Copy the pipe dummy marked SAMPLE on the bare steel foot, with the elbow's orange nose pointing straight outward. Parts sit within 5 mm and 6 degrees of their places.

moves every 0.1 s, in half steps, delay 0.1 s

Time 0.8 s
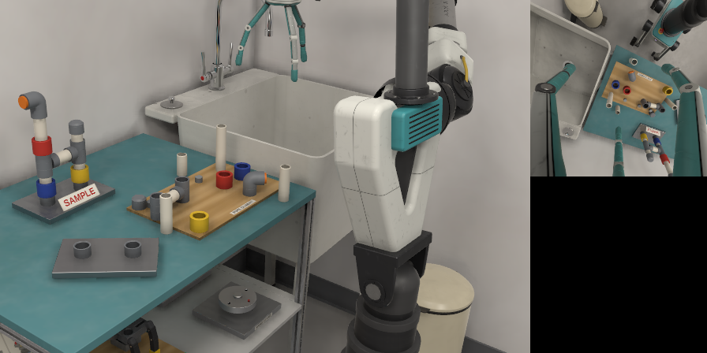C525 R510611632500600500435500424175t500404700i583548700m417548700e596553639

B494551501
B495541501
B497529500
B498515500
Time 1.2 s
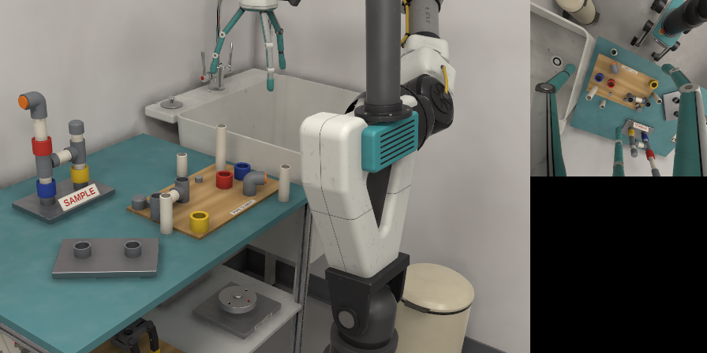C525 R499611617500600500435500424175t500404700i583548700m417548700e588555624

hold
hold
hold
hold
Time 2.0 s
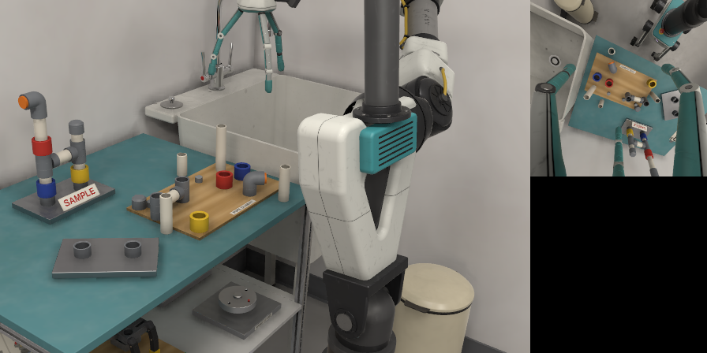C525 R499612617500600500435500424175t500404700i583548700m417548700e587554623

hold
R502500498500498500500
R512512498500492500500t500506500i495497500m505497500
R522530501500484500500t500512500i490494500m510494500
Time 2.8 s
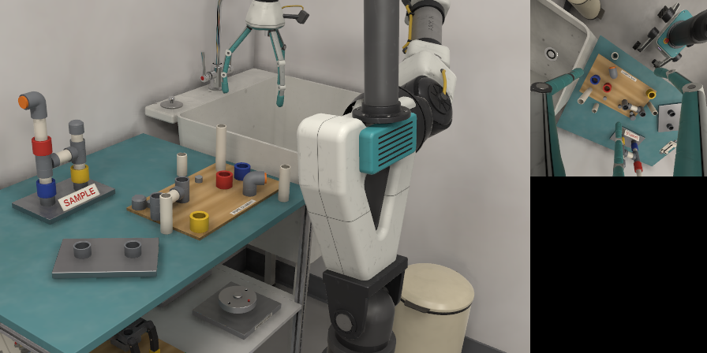C525 R507626618500600500452500412142t500423700i567539700m433539700e595564626

R547610505502458500500t500511500i491495500m509494500
R545608505502458500500t500511500i491494500m509494500
R545608505500458500500t500511500i491494500m510494500e548580511
R543608504500458500500t500511500i490494500m510495500e550582509
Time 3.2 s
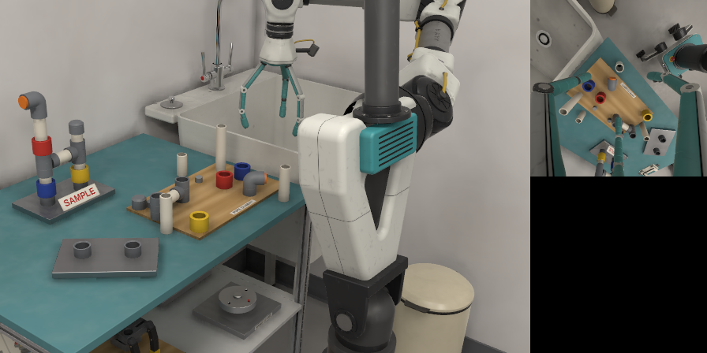C525 R514643619500600500473500404117t500436700i557533700m443532700e601572628

R539596502500462500500t500511500i490495500m510495500
R531580501500470500500t500511500i490495500m510494500
R518556501500478500500t500512500i490494500m510494500
R510536499500486500500t500512500i490494500m510494500
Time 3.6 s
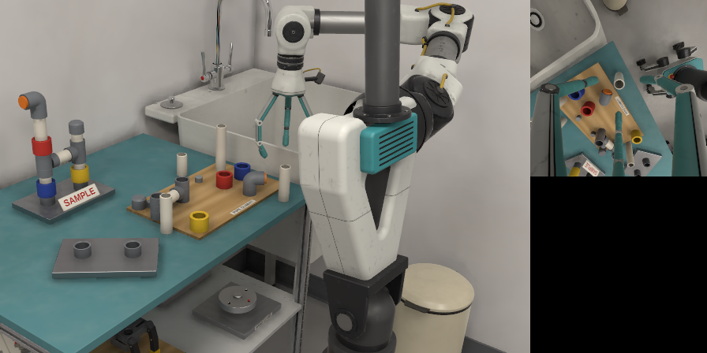C525 R521661620500600500496500400083t500454700i542525700m458524700e609585629

R504516497t500512500i490494500m510494500
Rt500511500i489494500m511494500
Rt500506500i495497500m505497500
R500498498t500503500i495497500m505497500
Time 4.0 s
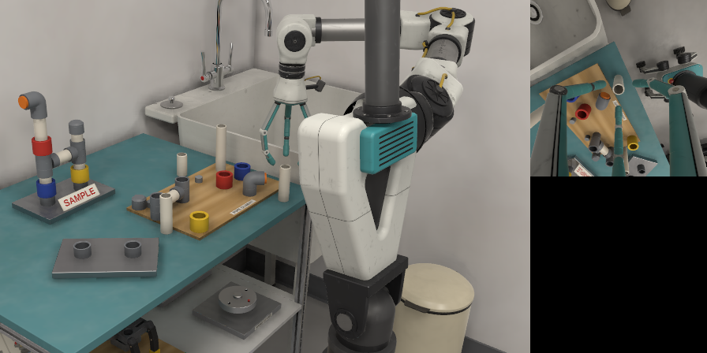C525 R521663620500600500499500400056t500467700i531518700m470517700e609586629

Rt500504499i495497499m505497499
Rt500509498i490494498m510494498
Rt500499500i499500500m500500499
R499496496i503502501m497502501
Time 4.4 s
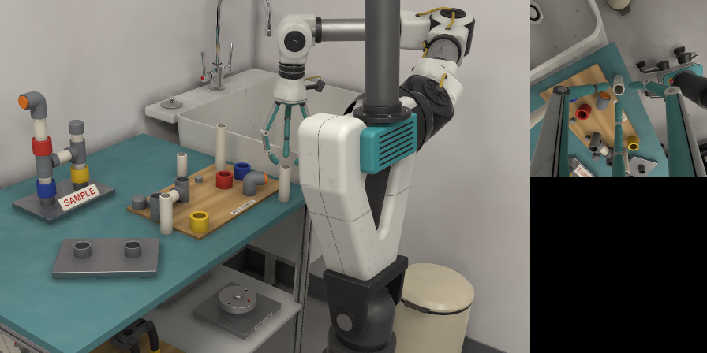C525 R521663621500600500499500400040t500473699i523513699m477513698e609586629

R499494494
hold
hold
hold
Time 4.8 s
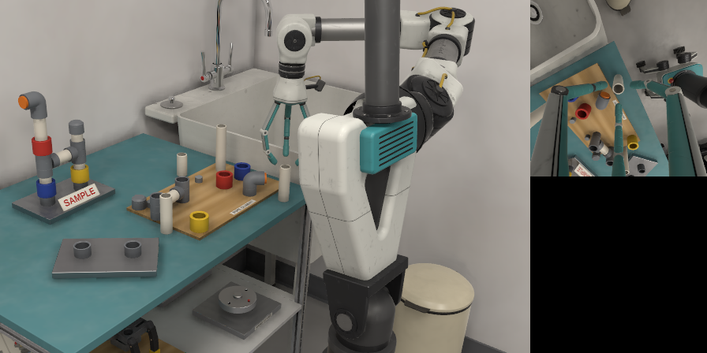C525 R521663620500600500499500400050t500469700i527516700m473516700e609586629

R500528498t500502500i498498500m502499500
R500554498t500508500i493496500m507496500e503530506
R502560498t500512500i489494500m511494500e503530504
R502542498t500512500i489494500m511494500
R499518496t500503499i495497499m504497499
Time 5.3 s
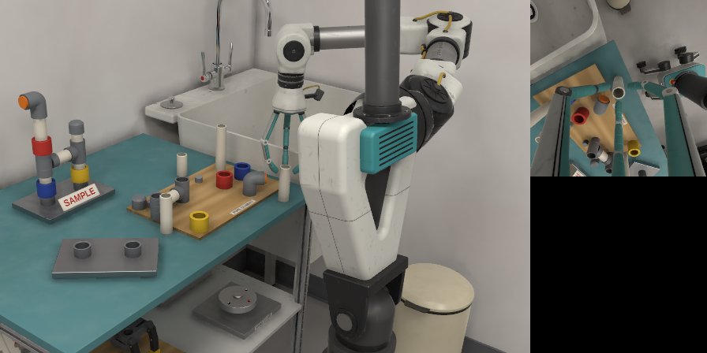C525 R521671620500600499499499400029t500479700i518511700m482511700e609590630

Rt500509497i488493496m512493496
Rt500516495i481489492m520489492
Rt500519493i477487490m524487490
Rt500518494
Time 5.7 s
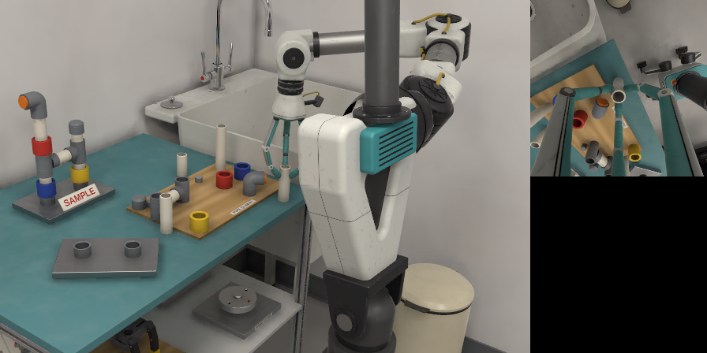C525 R521673620500600500499500400021t500483698i515508699m486509699e608590630

R499494496m522486490
R499476494t500516495i477486490
R492454489
R471434470
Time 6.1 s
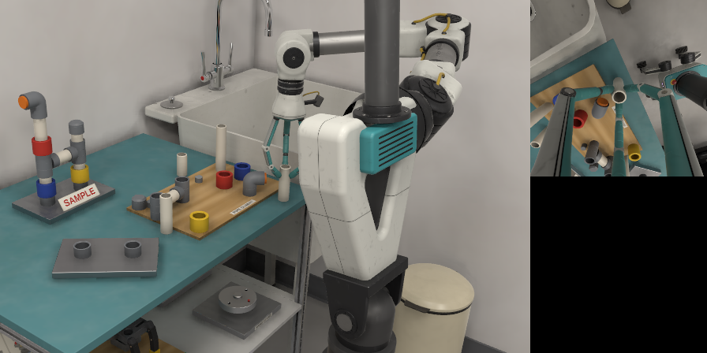C525 R521672620500600500499500400020t500484698i514509699m486509699e608590630

R448426449
R426440428e413442513
R414458414
R409476409
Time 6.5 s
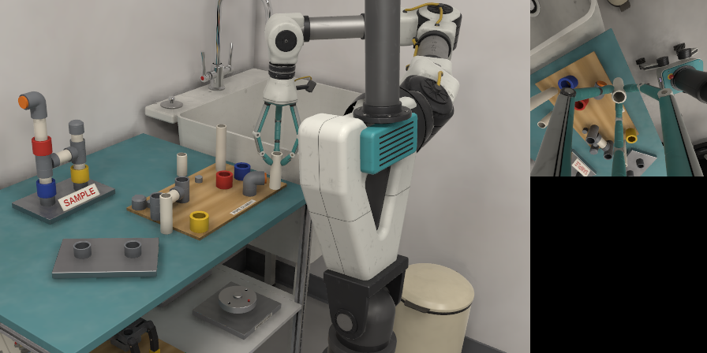C525 R513661613500600500499500400020t500484698i514508699m486509699e600583631

R407486405
R407492407e378460496
R405492405
R407494407
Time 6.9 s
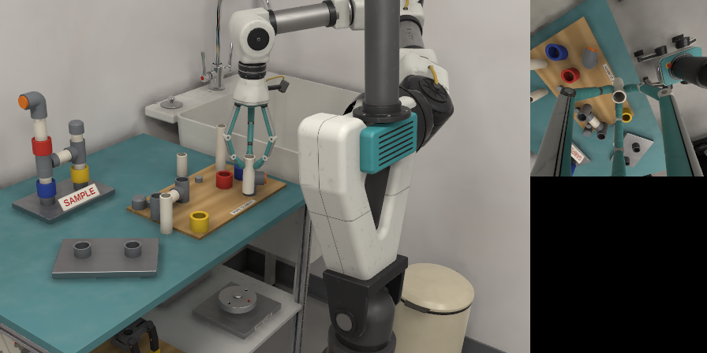C525 R495658596501600500499500400020t500484698i514508699m486509699e571571632

R407494407
R407494407e378478466
R407492405
R405492405
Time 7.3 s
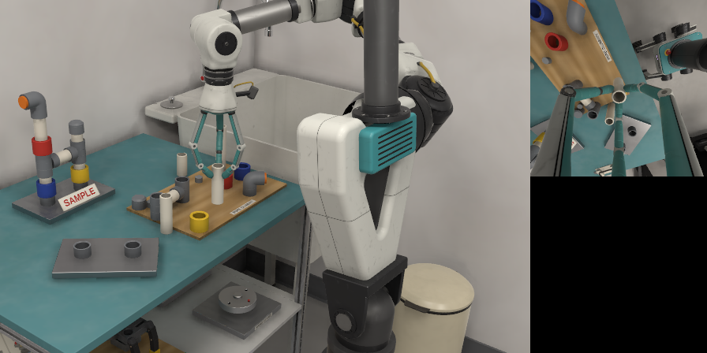C525 R478657580501600500499500400020t500484698i514508699m486509699e547566626

R405492405
R407492409
R407494407i476487490m522485490
R407496407e399502432
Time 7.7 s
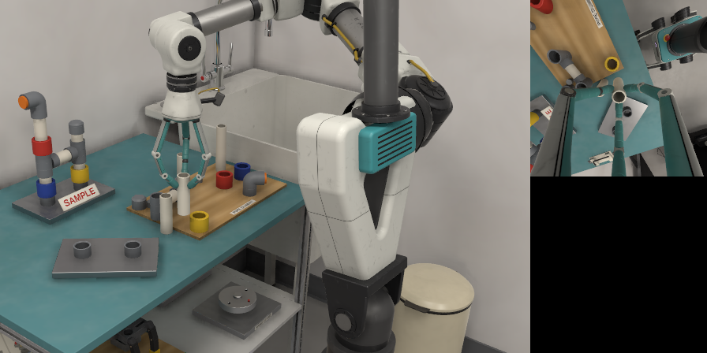C525 R463656566501600500499500400020t500484698i514508699m486509699e531565619

R409502409e402504426
R421512421
R438520437
R461526459
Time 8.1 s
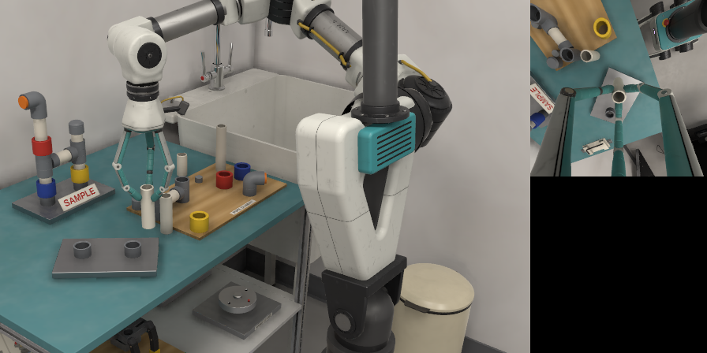C525 R447656551501600500499500400020t500484698i514509699m485508699e514565606

R479524479
R493514491
hold
hold
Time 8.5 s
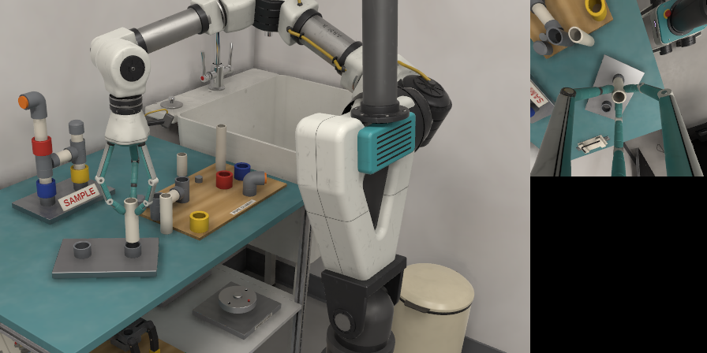C525 R442661546500600500499500400020t500484698i514509699m485508699e508568602

hold
R502506498498500500500
R502512498
R502520498
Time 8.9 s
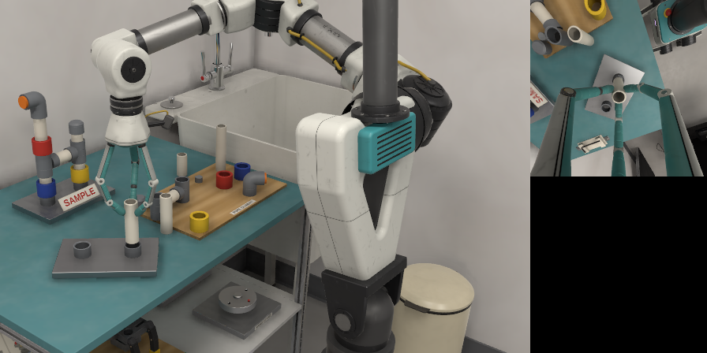C525 R442662546500600499499499400020t500484698i514509699m485508699e508569603

R500522498498500500500i477486490m523487490
R499526496
R500528498
R500524498
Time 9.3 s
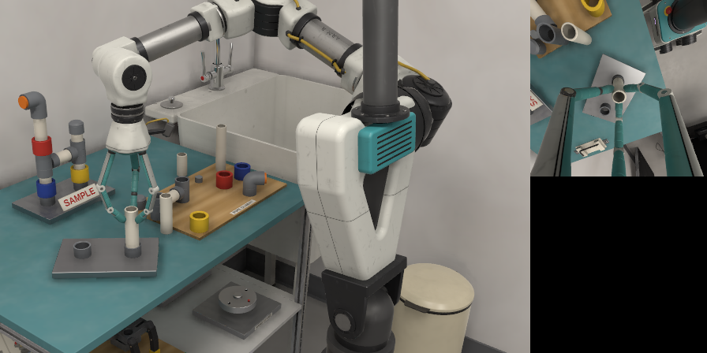C525 R442666546500600498499498400020t500484698i514508699m486509699e508571603

R500518498
R502510498
hold
hold
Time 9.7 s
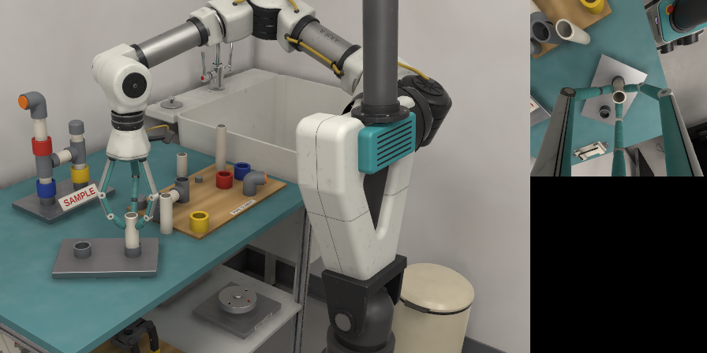C525 R442669546500600498499498400020t500484698i514508699m486509699e507573603

hold
Rt500508498i488493496m512493496
R500498498t500499500i500500501m500500501
R500496498i501500500m499500500
R500490498t500499500i501501500m499501500
R501472496t500498500i501501499m499501499
R502452502t500498500i502501500m498501500
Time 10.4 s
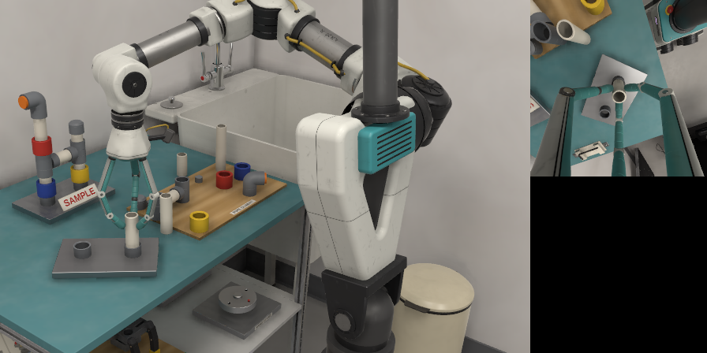C525 R442667546500600498499498400025t500481698i517510699m484510699e507572603

R512442523502500500500t500492500i507504500m493504500
R524444549i507504500m493503500
R533462574502500500500t500494501
R540482589i502501500m498501500
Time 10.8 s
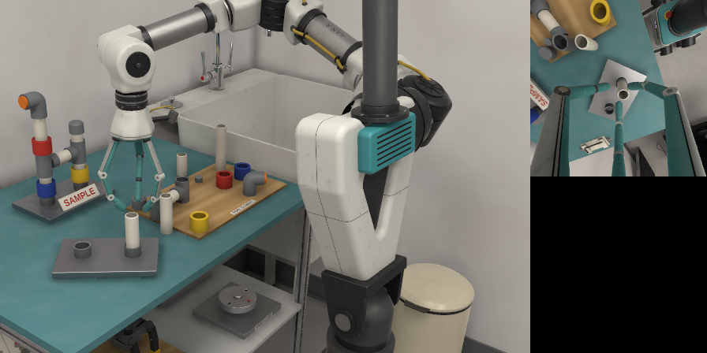C525 R445658553500600499499499400041t500473699i524514699m477514699e514568608

R543502595502500500500
R543512595
R537518583e557508542
R530520566e543512532
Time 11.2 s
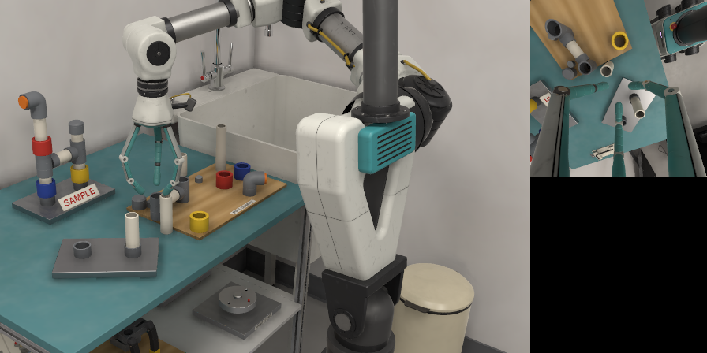C525 R451659568500600499499499400043t500472699i524514699m476514699e523568615

R518520542502500500500
R512516523
hold
R500504502
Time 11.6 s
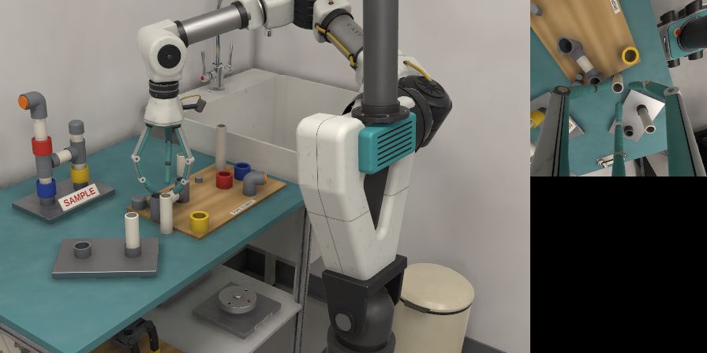C525 R455663576500600500499500400043t500472699i524514699m476514699e530570620

R500500498
hold
hold
R499526496t500503500i498499500m501499500
R499552496t500505500i496498500m503498500
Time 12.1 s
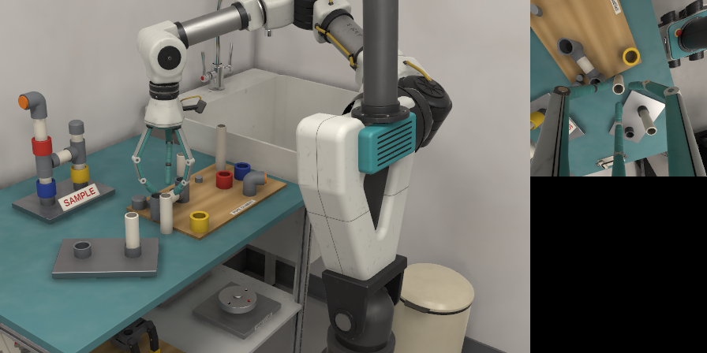C525 R455663576500600500499500400043t500472699i524514699m476514699e529571620

R502558498t500505500i496498500
R500542498t500505500i496498500m503498500
R502520498t500505500i496498500m503498500
Rt500505500i497498500m503498500
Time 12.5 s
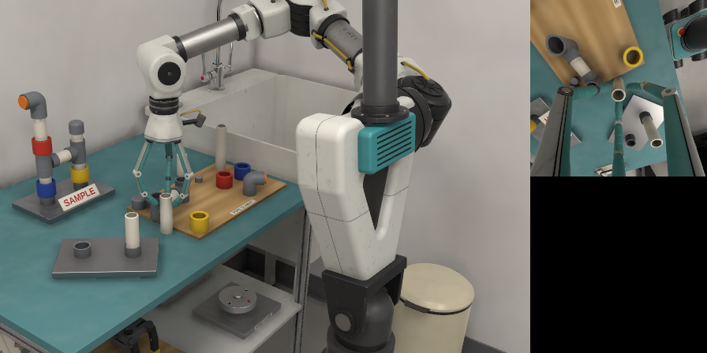C525 R455672576500600500499500400033t500478699i520512699m479512699e528574621

Rt500505500i497497500m503498500
Rt500505500i497497500m503498500
Rt500501500i496498500m503498500
Rt500504499i496498499m504498499
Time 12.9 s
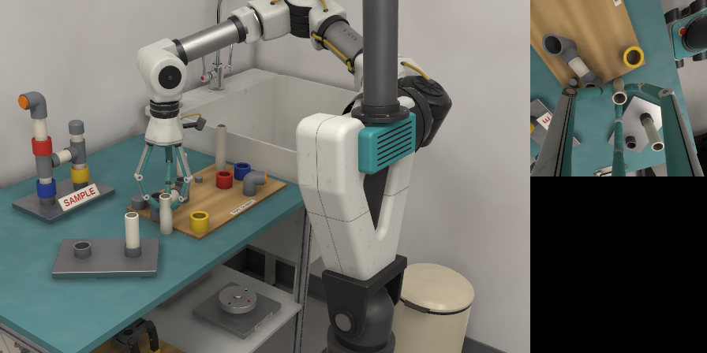C525 R455673576500600500499500400024t500484700i516509700m483510699e528575621

Rt500511496i487493495m513493496
R499496496t500518493i479488491m521488491
R493484491t500519493i476486490m524486490
R481468481t500517494
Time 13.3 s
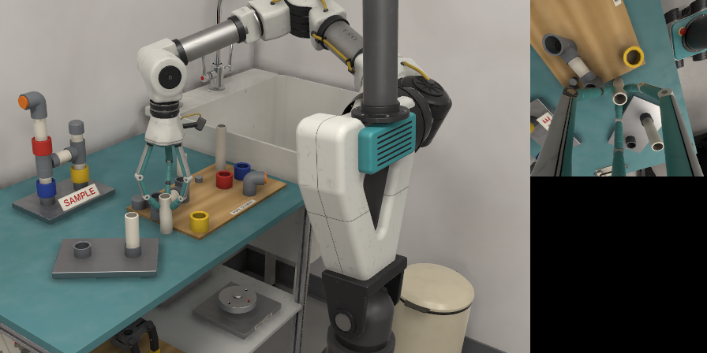C525 R455673576500600500499500400020t500487698i515509699m484510699e528575621

R458460462t500513496i480489492m520487492
R439460443t500510497i484492494m517490494
R422466429498500500500
R416470424
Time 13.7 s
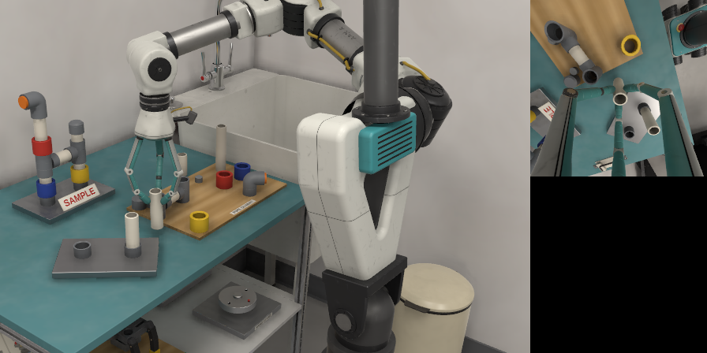C525 R447667570500600500499500400020t500486699i515508699m483510699e519573614

R416474424
R416474424
R418478423498500502500e428504426
R418480425
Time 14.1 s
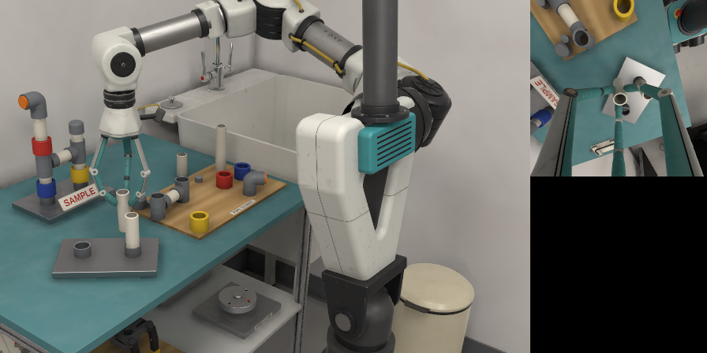C525 R432662557500600499499499400020t500486699i515508699m483510699e505573602

R427486432498500502500
R439492443498500502500
R459500460
R476506475
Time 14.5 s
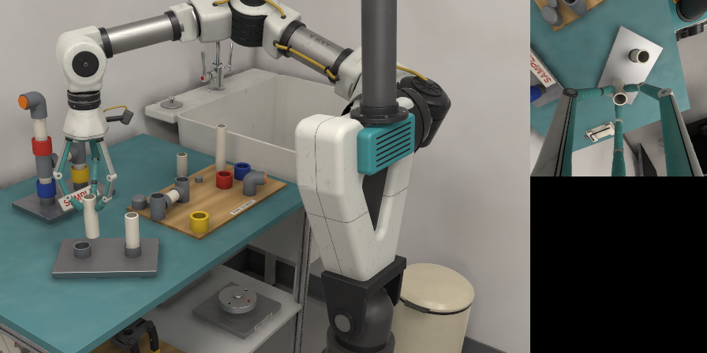C525 R420660547500600498499498400020t500486699i515508699m483510699e497575592

hold
R497502494
Ri483493494m518491493
R500498498
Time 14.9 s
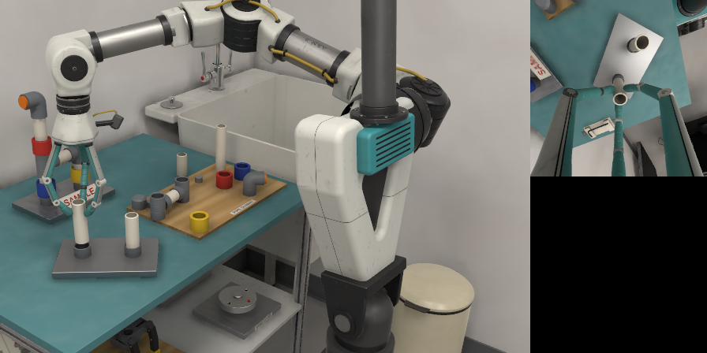C525 R417661544499600497499497400020t500486699i515508699m483510699e495576589

hold
R500500498498500500500
R500506500496500501500
R502514502494500501500
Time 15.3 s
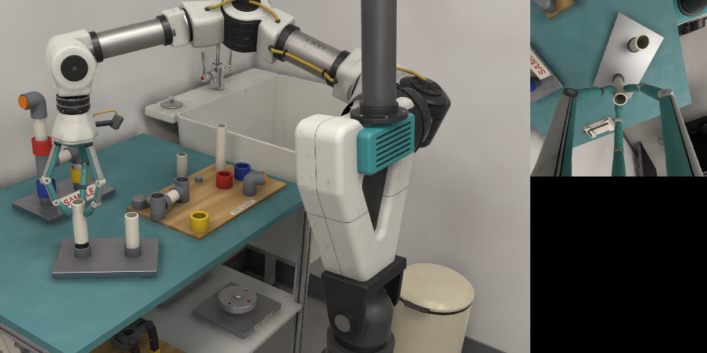C525 R417661544499600497499497400020t500486699i514509699m483510699e495577590

R502520502
R502524500
R502526498
R502526498
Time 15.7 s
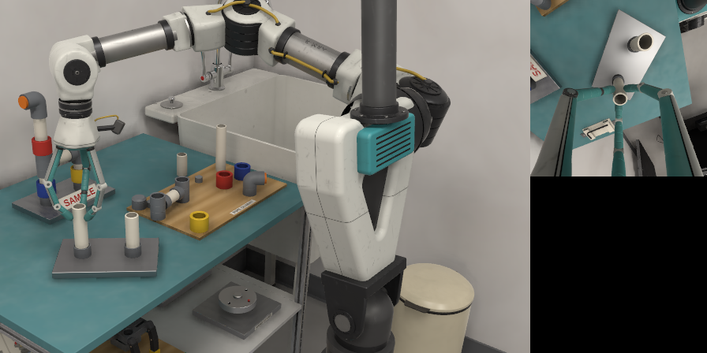C525 R417665544499600494499494400020t500486699i514509699m483510699e495579591

R502524498
R500520498
hold
hold
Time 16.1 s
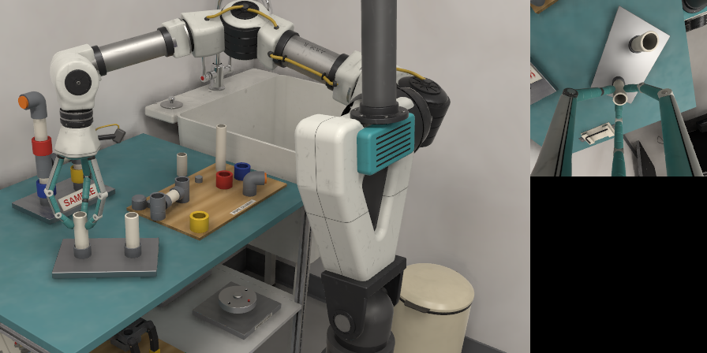C525 R417669544499600494499494400020t500486699i514509699m483510699e495581592

Rt500512496i480491492m521489492
R500504498500500500500t500514495i478490491m523488490
Rt500516495i475489490m526487489
Rt500512496i481491493m520490492
R502500498t500504499i494497498m507497498
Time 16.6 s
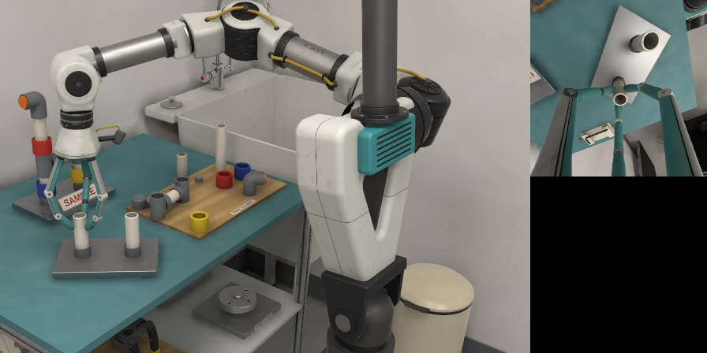C525 R417669544498600494499494400021t500487698i515509699m483510699e495581592

R502498498t500499500i501500500m499500500
R499494496t500498500i501501500m499500500
R499488496t500498500i501501500m499501500
R499468496t500498500i501501500m498501500
R505448503t500493500i504503500m495503500
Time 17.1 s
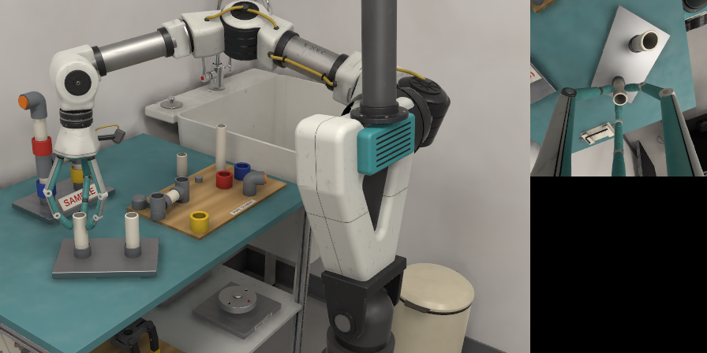C525 R417668544499600494499494400026t500484699i517510699m481511699e495580592

R522436527500502500500t500487500i509505500m491505500
R545438554502504500500t500483501i513507500m487507500
R563458580502508500500t500486501i512506500
R573482592502508498500m495503500
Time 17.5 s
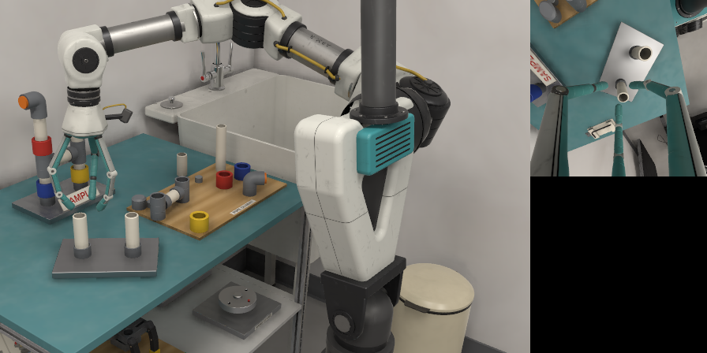C525 R423658552498600495497495400058t500465699i530517699m468518699e502574599

R576500600502508498500
R576510602502506498500
R576510600502506498500
R577512597502506498500e583498564
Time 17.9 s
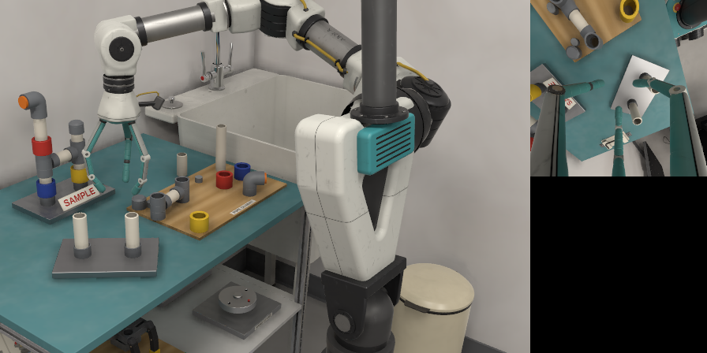C525 R435658568498600496493495400063t500462700i533519699m467519699e513573609

R577510597502508498500
R577512597502508498500
R578512599502508498500
R576512600502506498500
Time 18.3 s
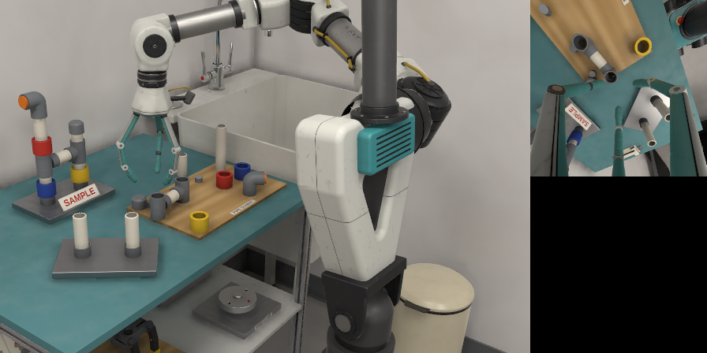C525 R450661588499600496488496401063t500462700i533519699m467519699e533573623

R576510600502506498500
R576510598504508497500
R576512600504508497500
R577512597502508500500e594514530
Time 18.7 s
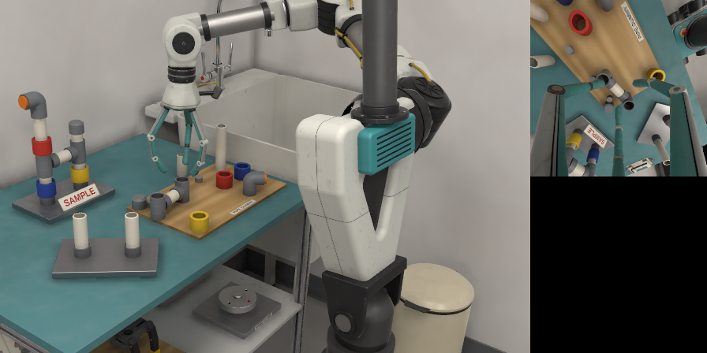C525 R462663603499600497484497401063t500462700i533519699m467519699e545575629

R576512600502506500500
R577510597502506500500
R577512597504506497500
R576512600504508497500
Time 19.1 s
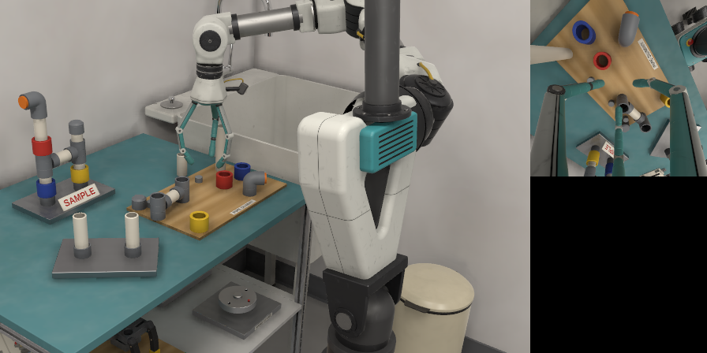C525 R477666623499600498479498402063t500462700i533519699m467519699e566579634

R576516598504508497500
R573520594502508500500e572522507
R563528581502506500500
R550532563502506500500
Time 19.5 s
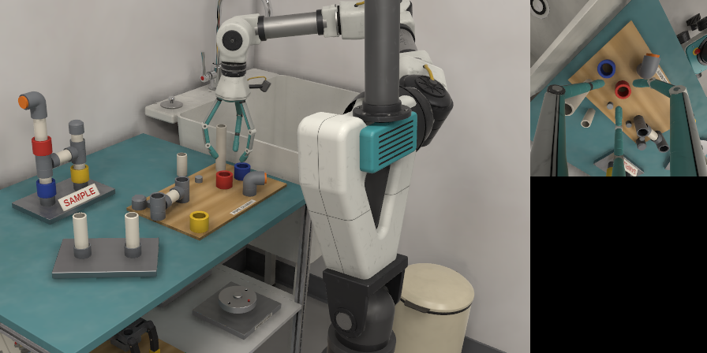C525 R490670640499600499475499403063t500462700i533519699m467519699e579582635

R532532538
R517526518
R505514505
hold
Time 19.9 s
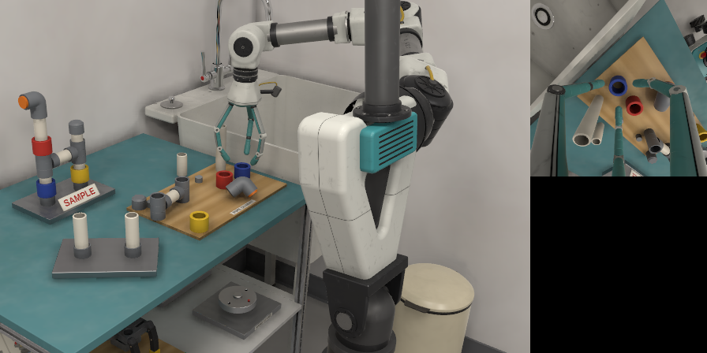C525 R495675646500600499473499404063t500462700i533519699m467519699e582585635

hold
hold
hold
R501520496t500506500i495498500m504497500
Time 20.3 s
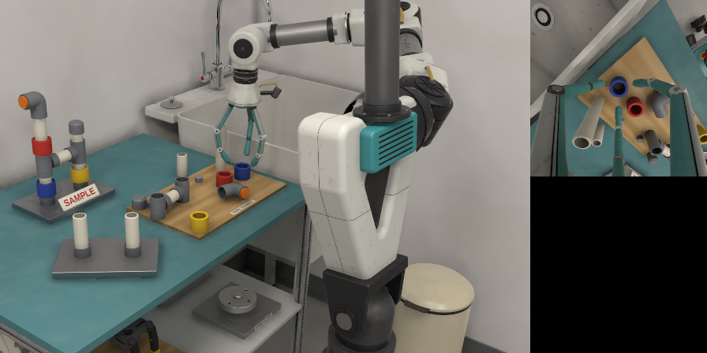C525 R495675646500600500473500404063t500462700i533519699m467519699e582585635

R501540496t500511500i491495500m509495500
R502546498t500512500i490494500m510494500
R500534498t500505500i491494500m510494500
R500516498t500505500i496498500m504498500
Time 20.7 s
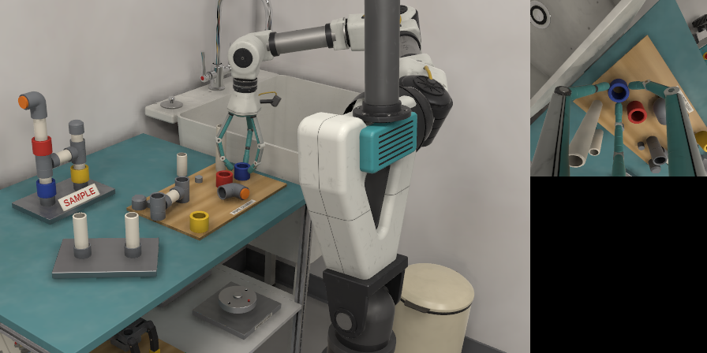C525 R495682646500600500473500404039t500474700i523513699m477513699e581588636

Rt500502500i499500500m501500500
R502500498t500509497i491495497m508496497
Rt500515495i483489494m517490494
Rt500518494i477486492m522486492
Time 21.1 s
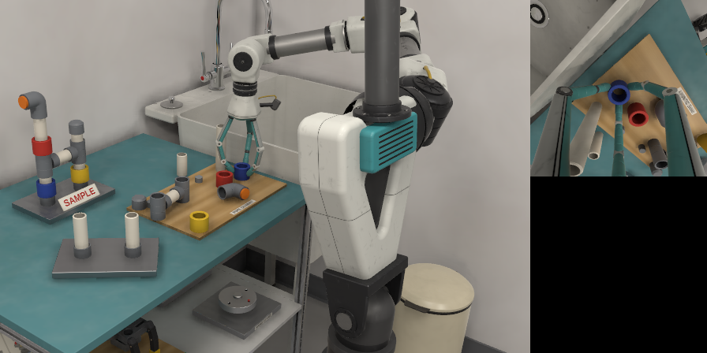C525 R495683646500600500473500404036t500477699i521513699m479513699e581588636

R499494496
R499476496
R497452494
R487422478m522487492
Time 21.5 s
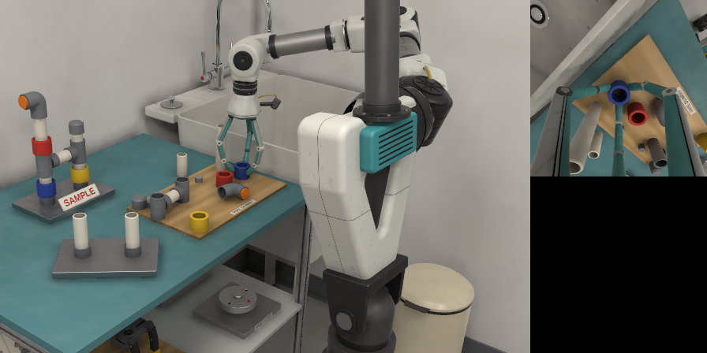C525 R495680646500600500473500404035t500477699i521513699m479513699e581587636

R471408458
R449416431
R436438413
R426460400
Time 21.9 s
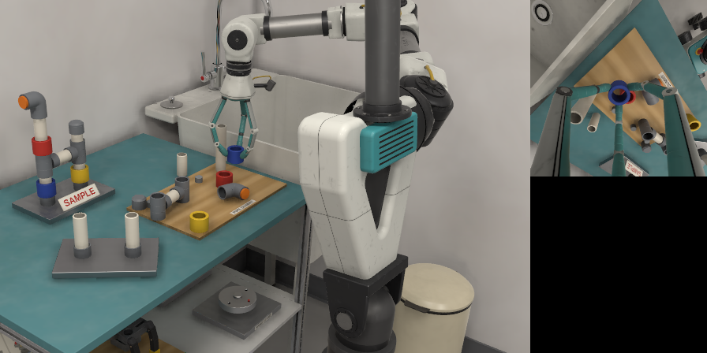C525 R487666636500600500473500404035t500477698i521513699m479513699e576581635

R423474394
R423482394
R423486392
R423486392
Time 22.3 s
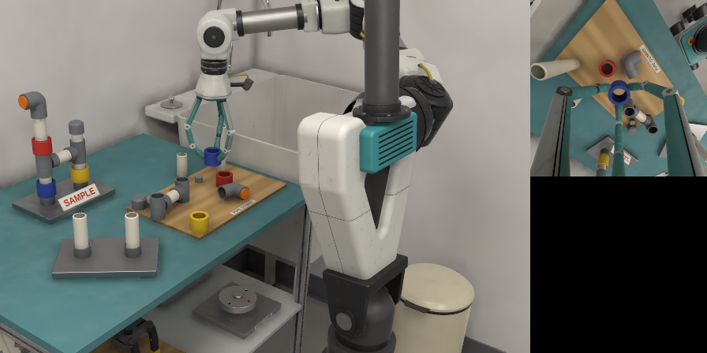C525 R474663619500600500473500404035t500477698i521513699m479513699e560578633

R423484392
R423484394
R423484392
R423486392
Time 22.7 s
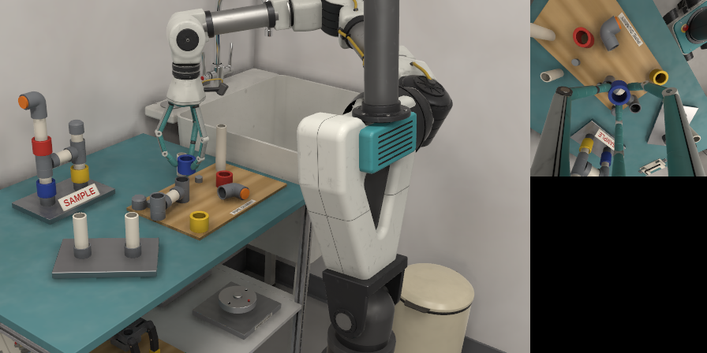C525 R461661603500600500473500404035t500477698i521513699m479513699e547576629

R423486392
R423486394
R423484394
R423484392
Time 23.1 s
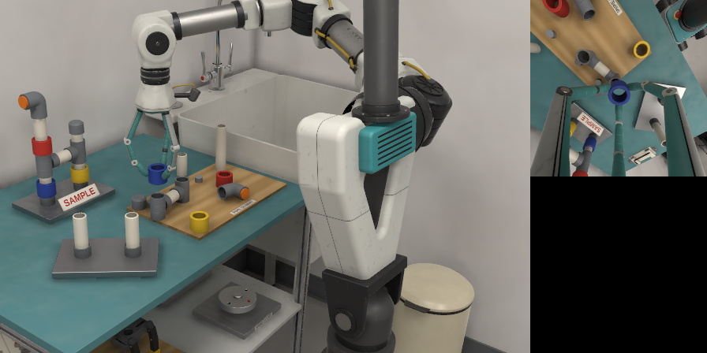C525 R446658582500600500473500404035t500477698i521513699m479513699e526574619

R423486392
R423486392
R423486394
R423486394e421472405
